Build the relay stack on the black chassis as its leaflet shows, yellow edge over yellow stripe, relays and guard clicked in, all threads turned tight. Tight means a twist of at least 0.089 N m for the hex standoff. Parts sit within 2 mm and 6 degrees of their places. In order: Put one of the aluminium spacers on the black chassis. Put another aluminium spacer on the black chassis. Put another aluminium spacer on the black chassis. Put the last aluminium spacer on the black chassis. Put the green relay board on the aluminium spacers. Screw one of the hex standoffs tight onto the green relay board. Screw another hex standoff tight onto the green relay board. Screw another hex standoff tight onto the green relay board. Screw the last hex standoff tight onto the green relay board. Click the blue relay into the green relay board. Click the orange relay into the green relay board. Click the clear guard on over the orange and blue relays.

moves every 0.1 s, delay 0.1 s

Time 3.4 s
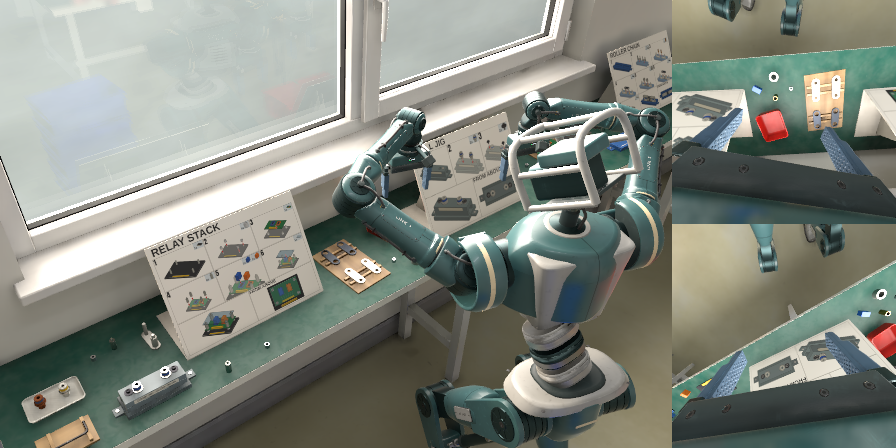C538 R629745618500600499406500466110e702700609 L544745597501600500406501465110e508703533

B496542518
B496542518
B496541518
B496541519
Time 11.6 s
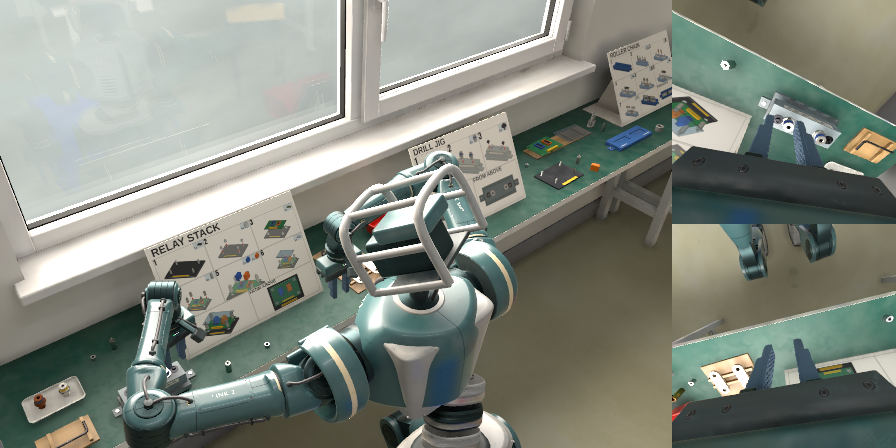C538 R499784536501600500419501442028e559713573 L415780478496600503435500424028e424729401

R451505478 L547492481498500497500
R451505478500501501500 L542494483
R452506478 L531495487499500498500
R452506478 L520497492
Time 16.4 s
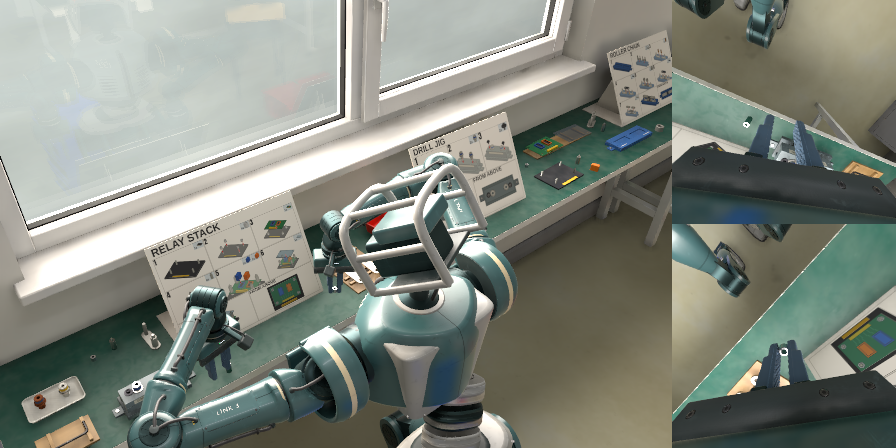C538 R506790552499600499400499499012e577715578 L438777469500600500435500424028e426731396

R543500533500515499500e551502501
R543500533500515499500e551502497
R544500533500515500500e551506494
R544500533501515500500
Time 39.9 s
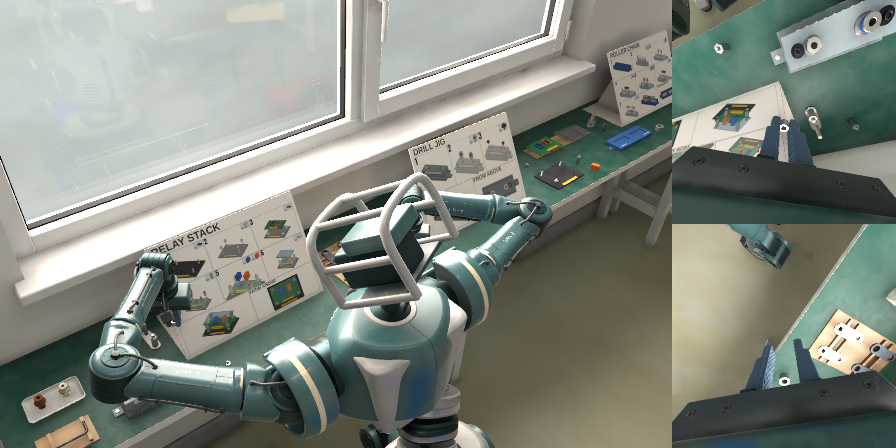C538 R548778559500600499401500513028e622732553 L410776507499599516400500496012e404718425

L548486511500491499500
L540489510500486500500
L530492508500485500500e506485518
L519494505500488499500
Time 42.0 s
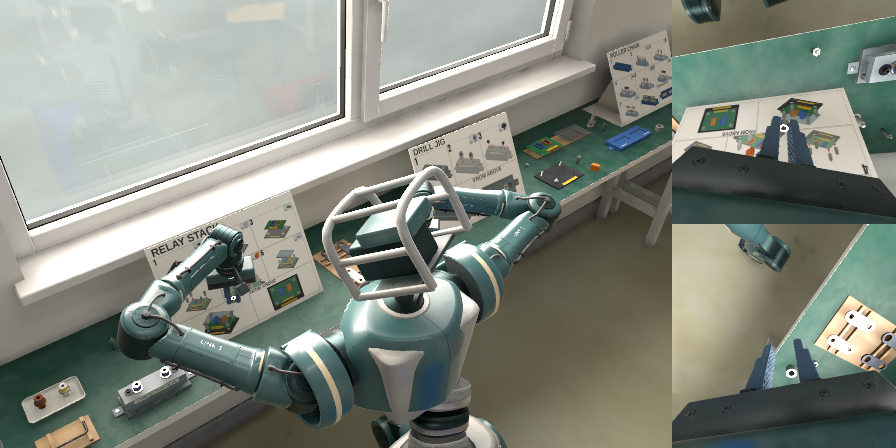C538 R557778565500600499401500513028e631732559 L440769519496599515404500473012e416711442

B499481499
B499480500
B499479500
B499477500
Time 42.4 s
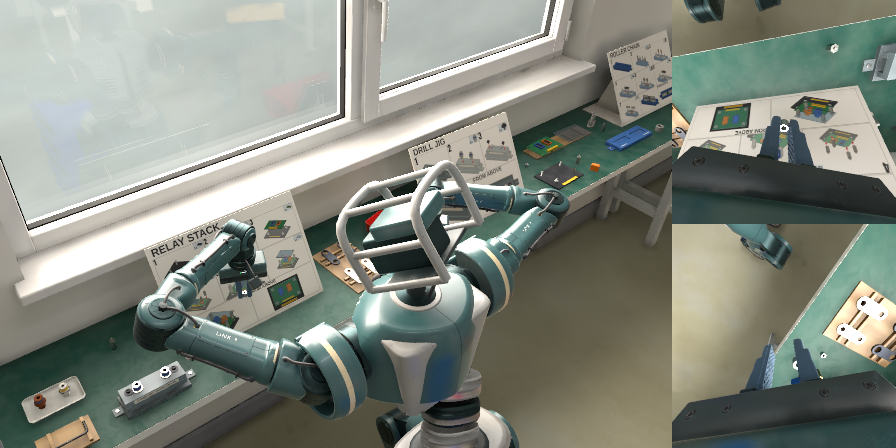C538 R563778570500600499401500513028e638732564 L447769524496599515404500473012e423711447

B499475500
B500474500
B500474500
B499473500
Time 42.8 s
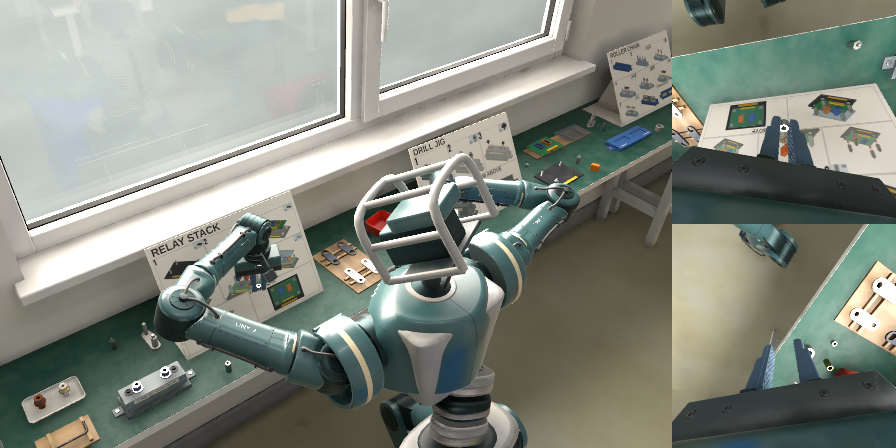C538 R572778576500600499401500513028e647732571 L456769530496599515404500473012e432711454

B499471500
B499470499
B499469499
B499468500
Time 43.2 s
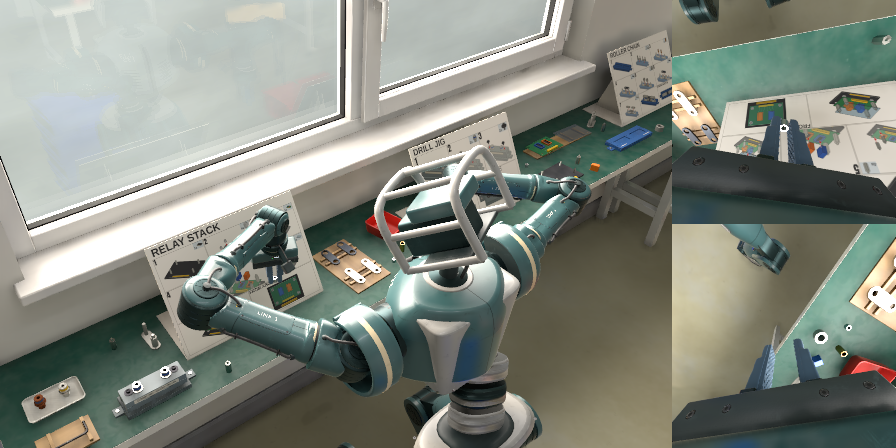C538 R582778584500600499401500513028e657732578 L466769538496599515404500474012e442711462

B499467500
B499466500
B499465499
B499464500
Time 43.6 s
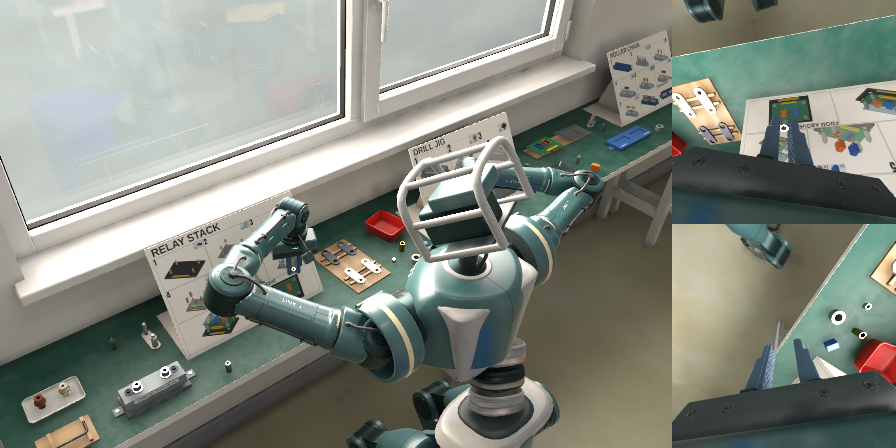C538 R594778592500600499401500513028e669732587 L477769546496599515404500474012e453711470

B498463500
B498463500
B499463499
B499462499
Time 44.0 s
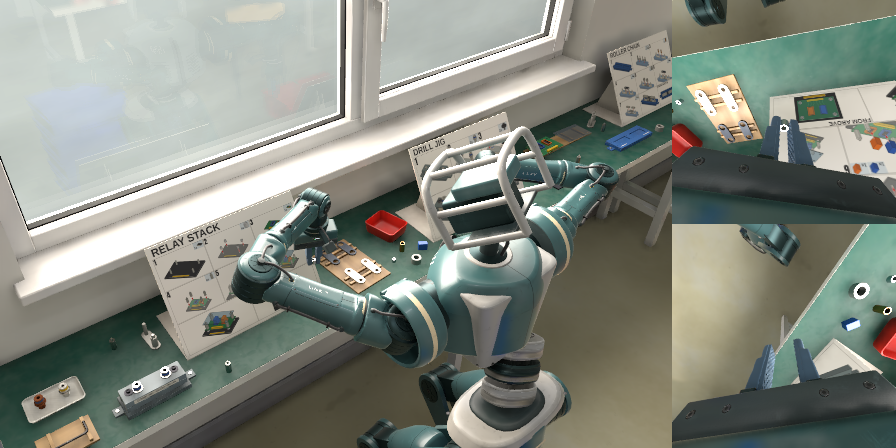C538 R607778601500600499401500513028e682732596 L490769556496599515404500474012e466711480

B499461500
B499460500
B499460500
B499459499
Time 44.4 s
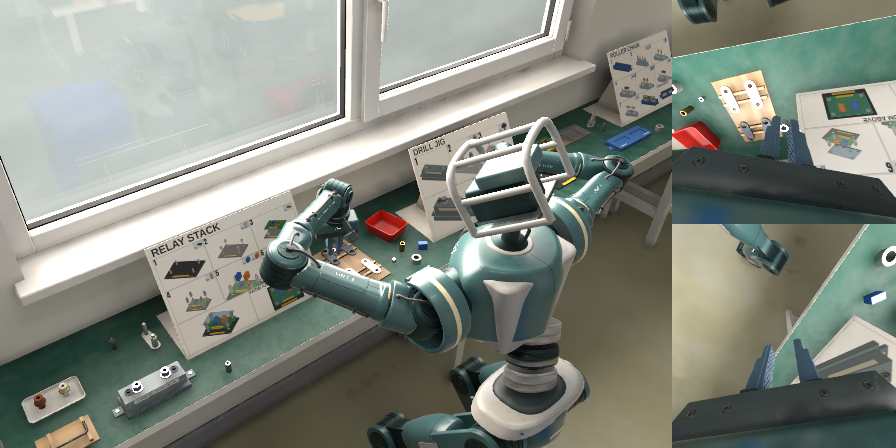C538 R620778612500600499401500514028e696732606 L504769566496599515404500474012e480711490

B498459499
B498459500
B499459500
B499458500
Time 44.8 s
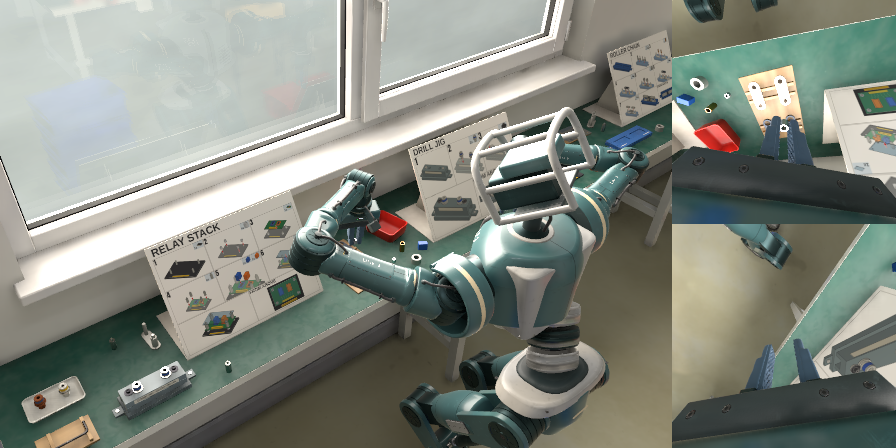C538 R634778622500600499401500514028e710732617 L518769576496599515403500474012e494711501

B499458499
B498458500
B499458500
B499458500
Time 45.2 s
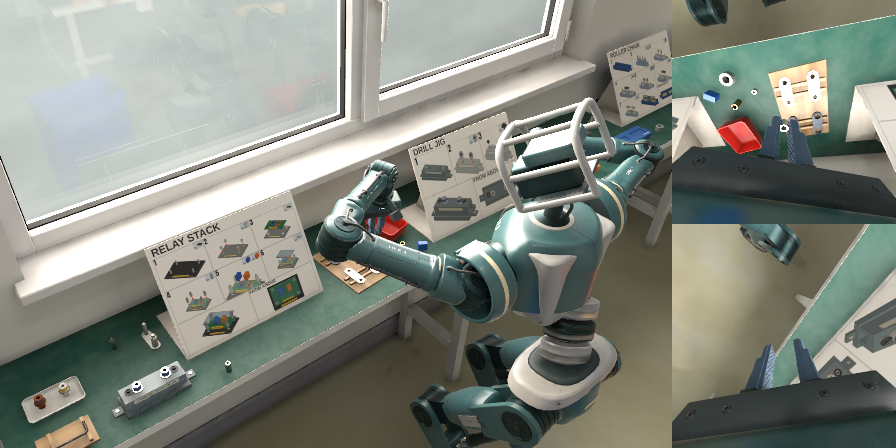C538 R649778633500600499401500514028e725732627 L533769587496599515403500474012e509711511

B499458499
B498458499
B498458500
B499459500
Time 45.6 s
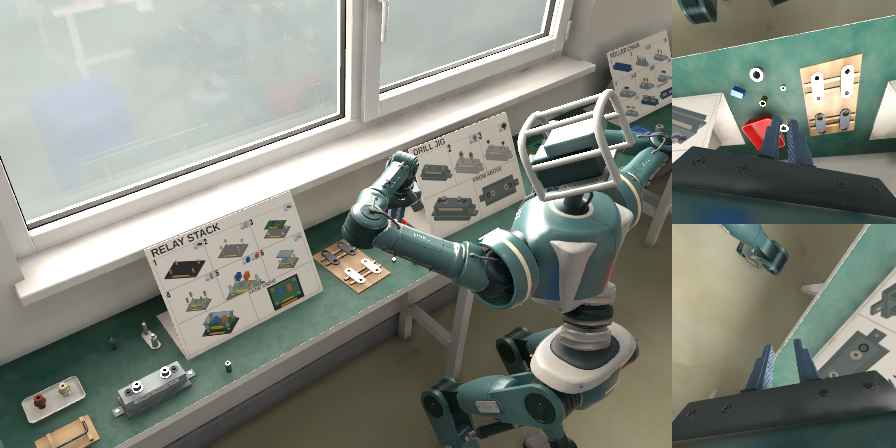C538 R664778643500600499401500514028e740732638 L547769598496599515403500474012e523711522

B499459500
B499459499
B498460499
B499460500
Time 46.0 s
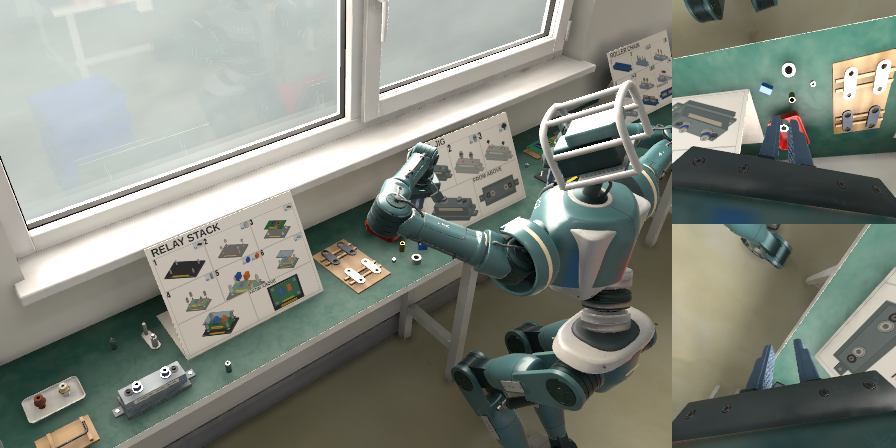C538 R678778654500600499401500514028e754732648 L562769609496599515403500474012e537711533

B499461500
B499461500
B498462499
B499462500
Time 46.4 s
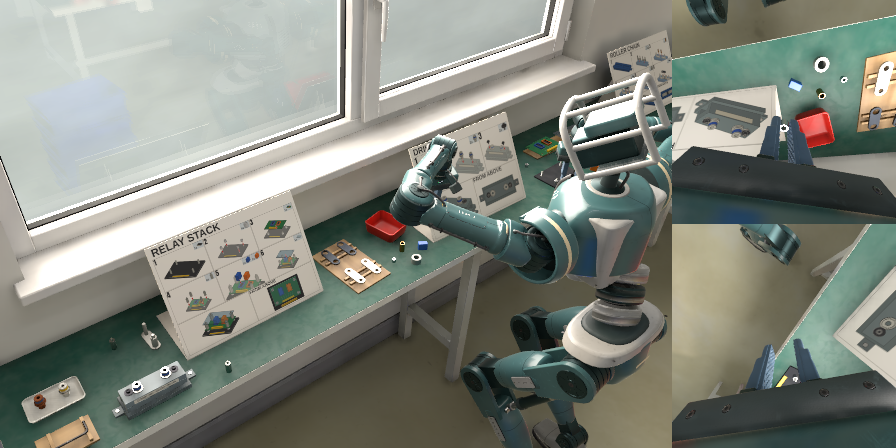C538 R692778664500600499401500514028e767732658 L575769619496599515403500474012e551711543

B499463500
B499464500
B499465499
B499465499
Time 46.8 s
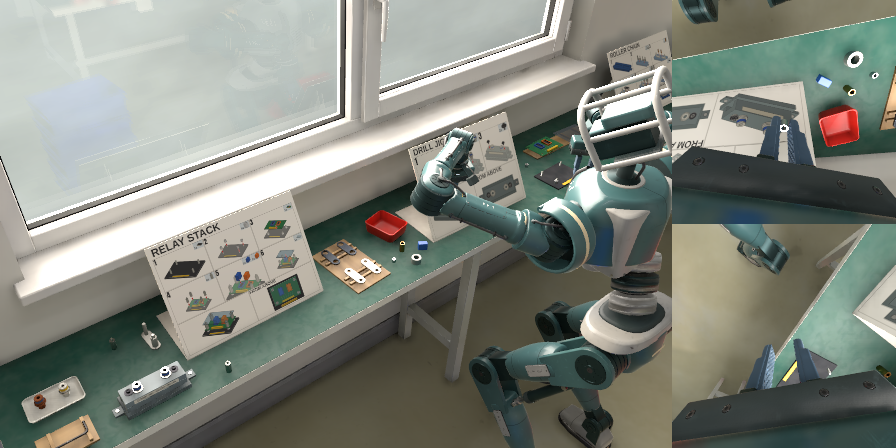C538 R705778673500600499401500514028e780732667 L588769628496599515403500474012e563711552

B499466500
B499467500
B499468500
B499469500
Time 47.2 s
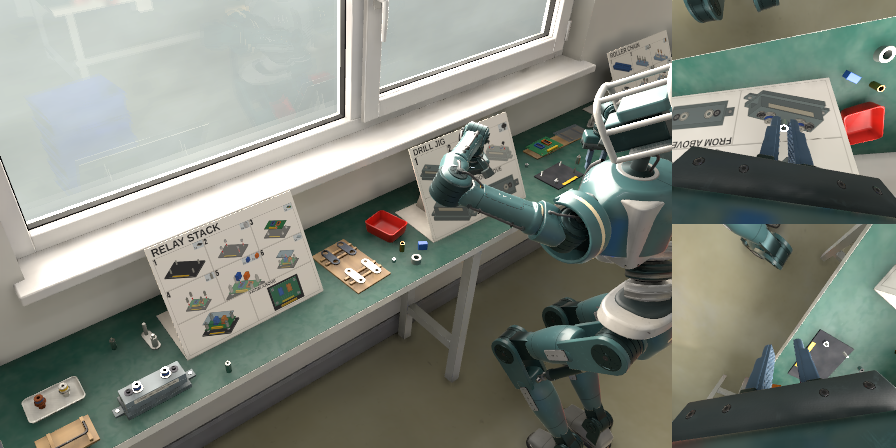C538 R716778681500600499401500514028e792732675 L600769637496599515403500474012e575711561

B499471500
B499472499
B499473499
B499473500
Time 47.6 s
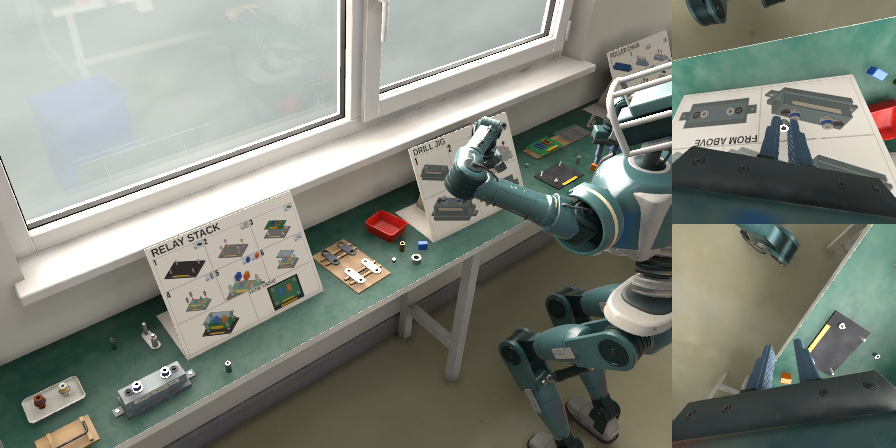C538 R727778689500600499401500514028e802732682 L610769644496599515403500475012e585711568

B499474500
B499476500
B499478500
B499479500
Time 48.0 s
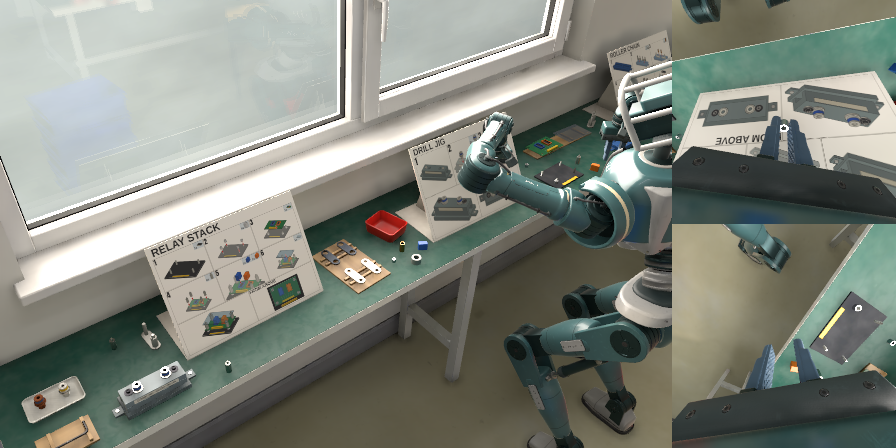C538 R736778695500600499401500514028e810732688 L619769650496599515403500475012e593711574

B500480500
B500481500
B499483500
B499484499
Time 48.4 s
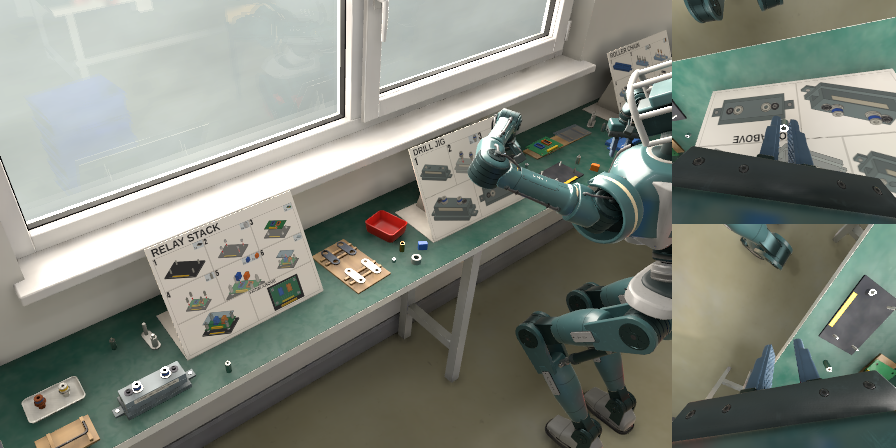C538 R742778700500600499401500514028e817732693 L625769655496599515403500475012e600711579

B500486499
B500487500
B500489500
B499490500
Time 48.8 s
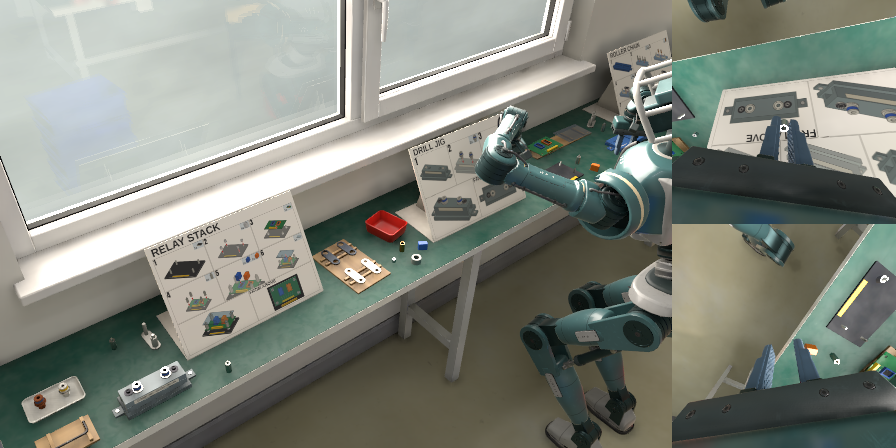C538 R747778703500600499401500515028e821732696 L630769659496599515403500475012e604711582

B499491500
B500493500
B500495500
B500496500
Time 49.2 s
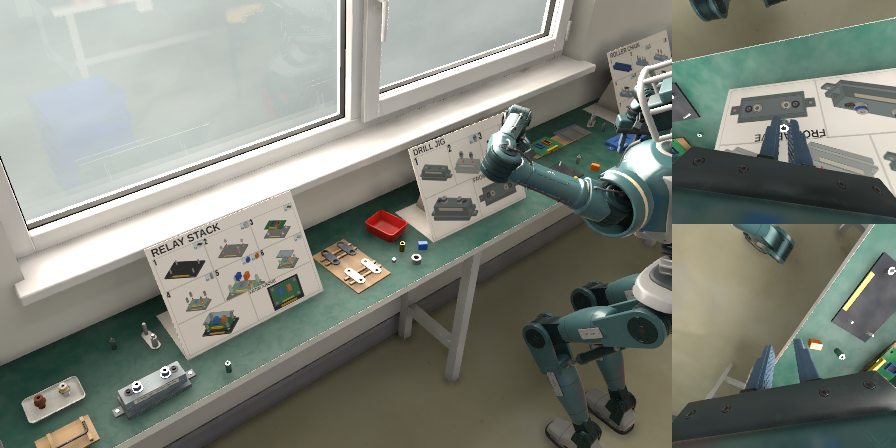C538 R750778705500600499401500515028e824732698 L633769661496599515403500475012e607711584

hold
hold
hold
hold
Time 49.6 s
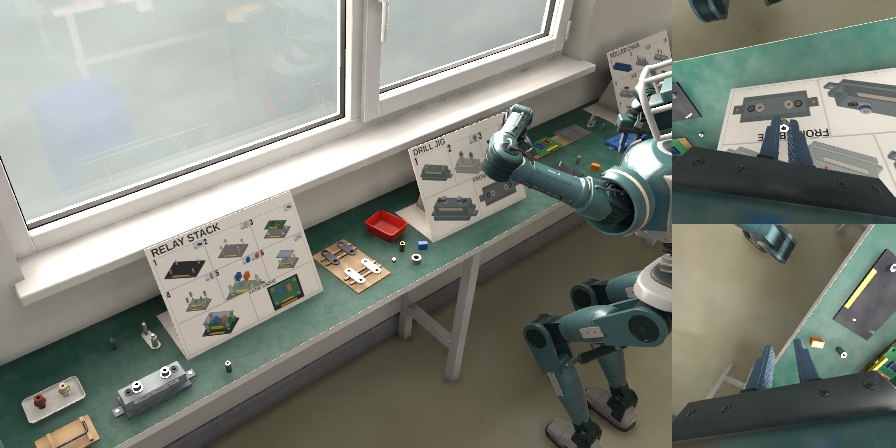C538 R751778706500600499401500515028e825732698 L634769661496599515403500475012e607711584

hold
L507503504500501500500
L515506510500502500500
L526510519500504501500
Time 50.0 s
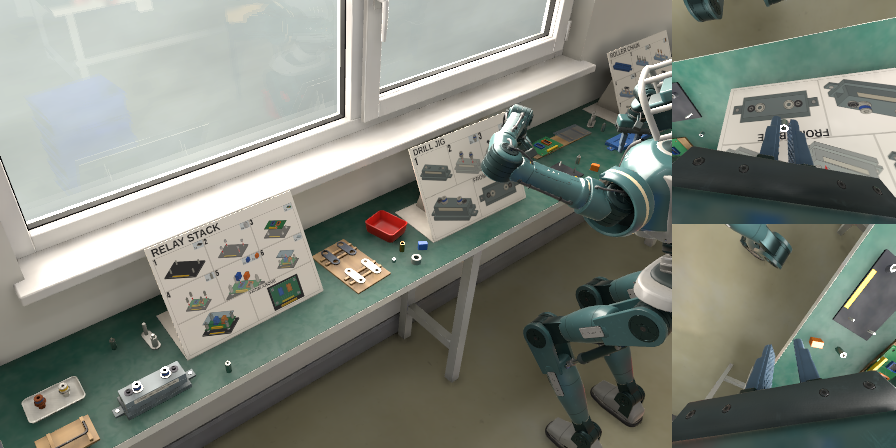C538 R751778706500600500401500515028e824732698 L636770662497599516403500476012e608711587

L535512526500504500500
L541514531500503500500e517498545
L542514532500502500500e521498546
L542513533501502500500e523501545
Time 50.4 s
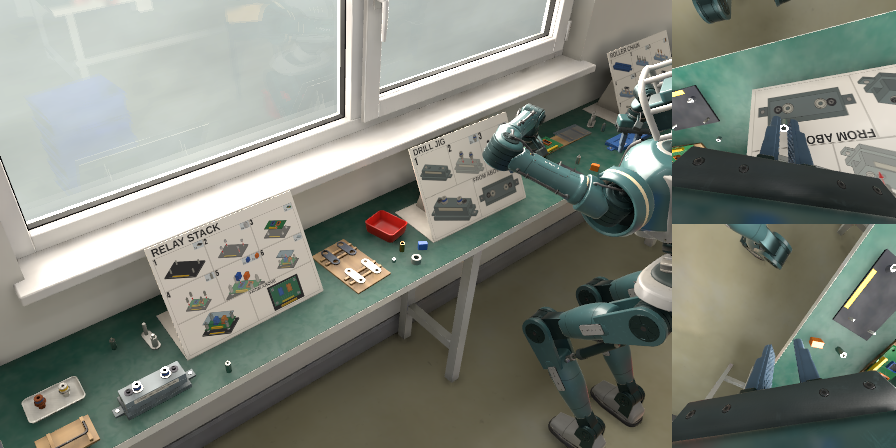C538 R751778706500600499401500515028e824732698 L653776676497599515402499481012e615710606

L541513533501503500500e525505543
L541513534501505500500e528508542
L540513536501507499500e530509539
L537513536500511499500
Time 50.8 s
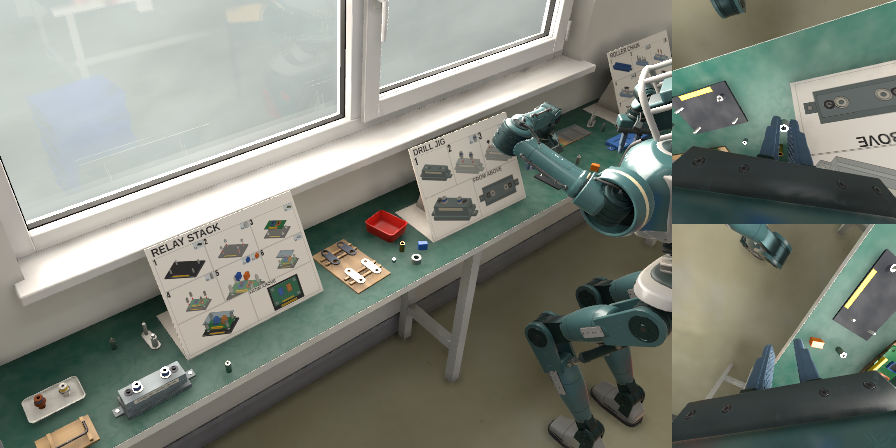C538 R751778706500600499401500515028e824732698 L668781689497599515401500486012e627713624

L532514535500515500500
L525512531501518500500
L518511526501519500500
L514511523501518500500
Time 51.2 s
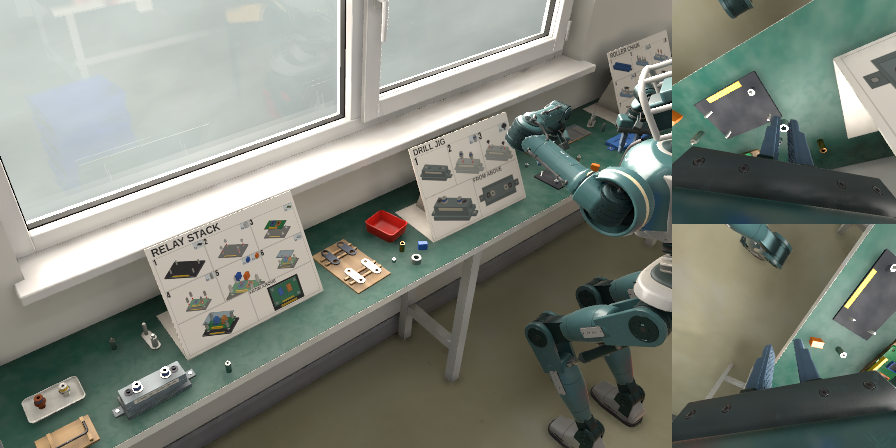C538 R751778706500600500401500515028e824732698 L680786703501599515400500508012e638720636

L512513521501517500500
L509515516500512500500
L505515511500507500500
L502511506
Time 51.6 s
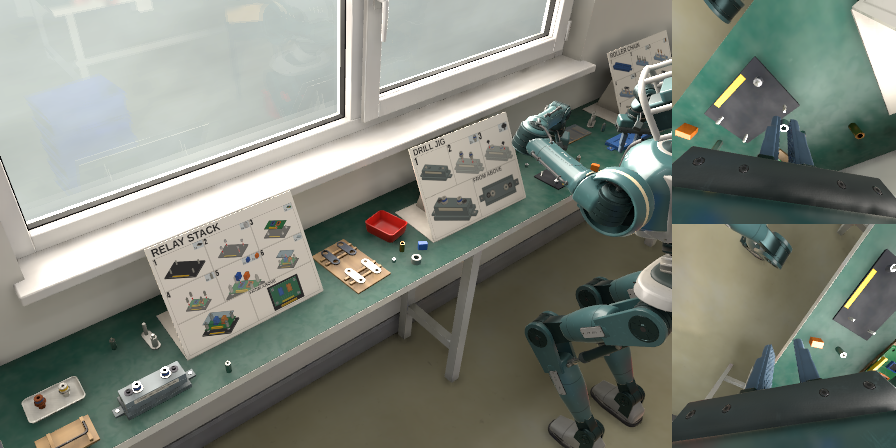C538 R751778706500600499401500515028e824732698 L685792711505599515404500529012e644727641

L501506502501501500500
L500503500
hold
hold
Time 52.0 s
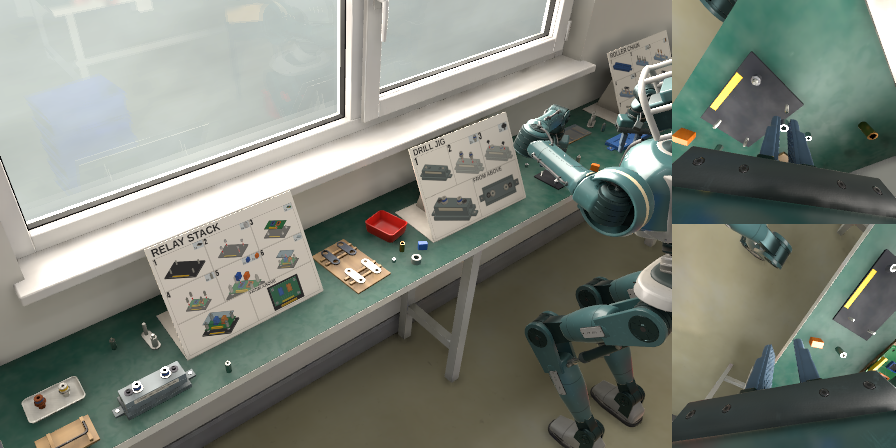C538 R751778706500600499401500515028e825732698 L685795712505599515405500531012e644728641

hold
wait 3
L499502498e500496500
L498504496e498497499
L497505496499500500500
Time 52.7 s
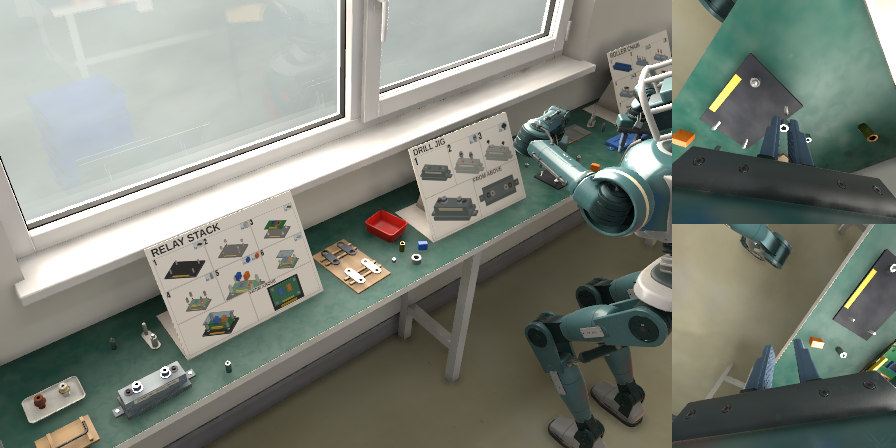C538 R751778706500600499401500515028e825732698 L685795711505599516405500531012e643727641

L498506497
L499506498
L500505499
L500504500
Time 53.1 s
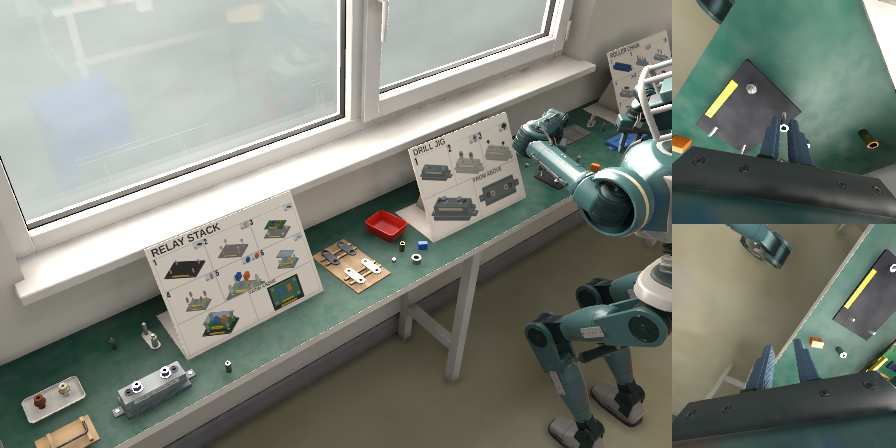C538 R751778706500600499401500515028e824732698 L684798710505599514405500531012e643728640

L501505500
L500506500
L500507500
L500507500
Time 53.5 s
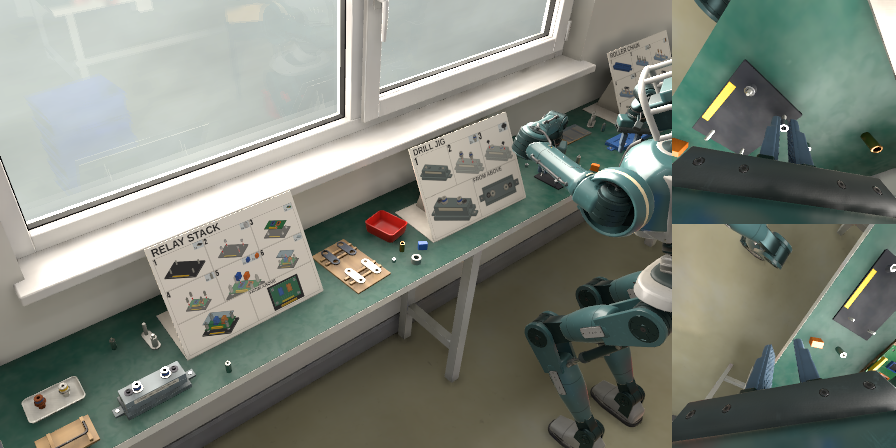C538 R751778706500600499401500515028e824732698 L684800710505599514405500531012e643730641

L500507500
L500507500
L500507500
hold
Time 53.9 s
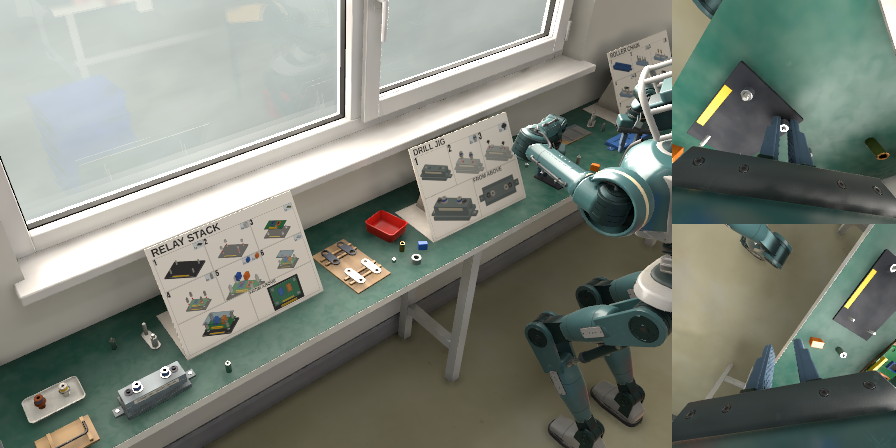C538 R751778706500600499401500515028e824732698 L684803710505599514405500531012e643732641

hold
hold
L500500500500500500516
hold
hold
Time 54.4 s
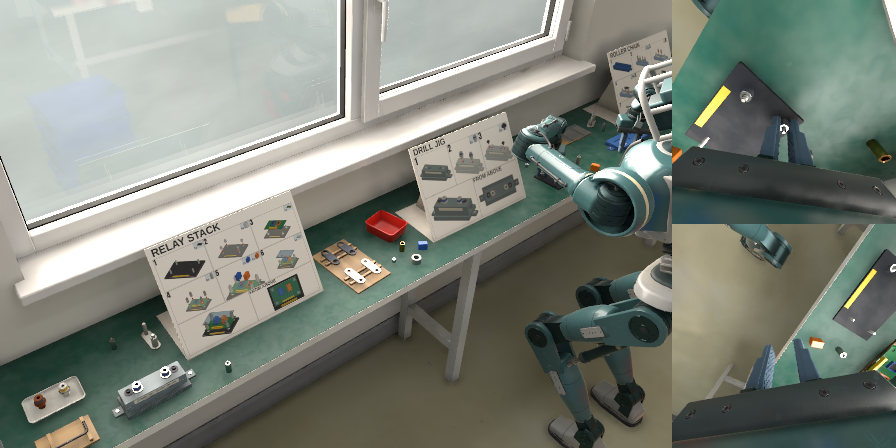C538 R751778706500600499401500515028e824732698 L684803710505599514405500531016e643732641

hold
hold
hold
L500498500
L500494500
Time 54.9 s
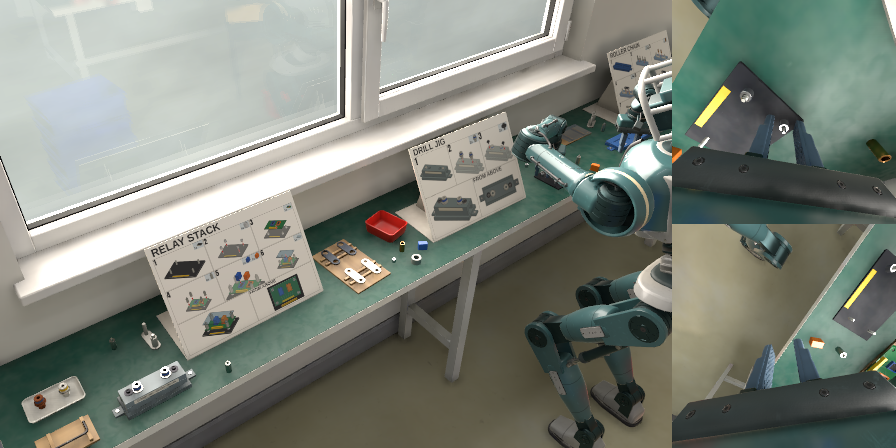C538 R751778706500600499401500515028e824732698 L684803710505599514405500531028e643732641

L500487500
L500478500
L495473491
L487473475500498500500e477476483
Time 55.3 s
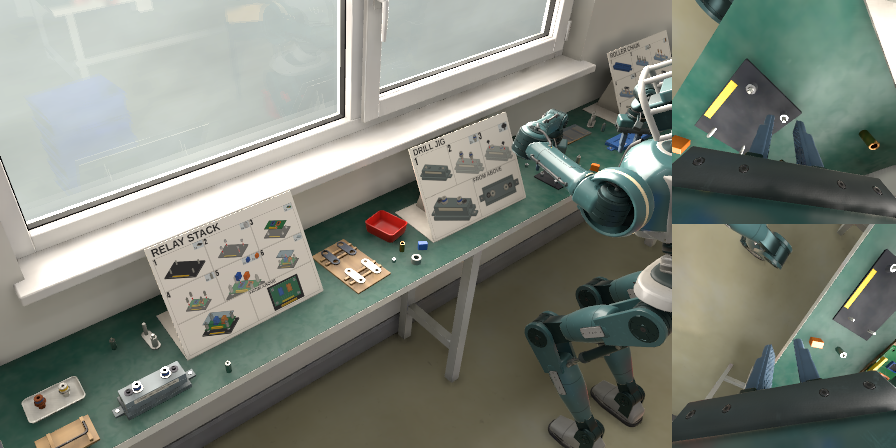C538 R751778706500600499401500515028e824732698 L684795709505599514405500531028e641727639

L480478462499496500500e468474474
L477487455499495500500
L475494453498495500500
L473497452498494500500
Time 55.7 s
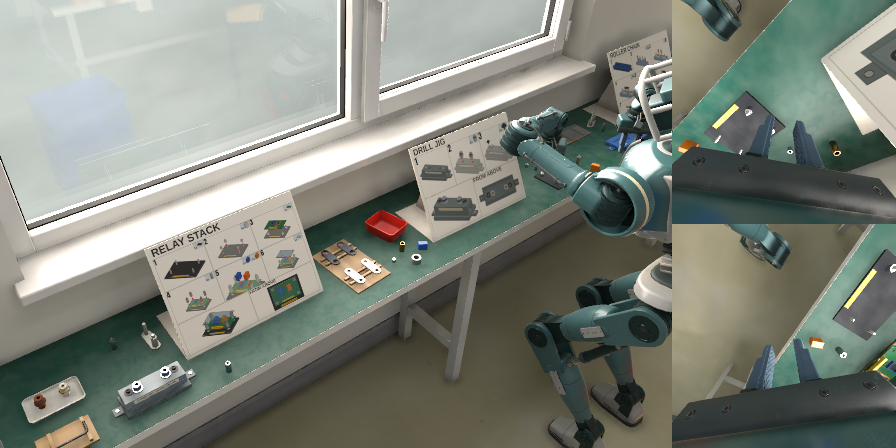C538 R751778706500600499401500515028e825732698 L675788691504599514403500524028e627719627

L473498452498494501500
L473499452498494501500e473491461
L472499453498494500500e475492458
L469498455498494500500
